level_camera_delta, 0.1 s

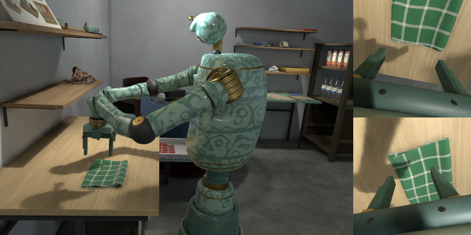R -320 454 1239, -4 100 -1, 100 4 3, 64. L -303 445 1034, -4 100 0, 100 4 4, 90. Base. Camera 1397, 1 26 97, 100 -5 0

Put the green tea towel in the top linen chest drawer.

R502529500500500499511 L502534508500500498500 B500500500
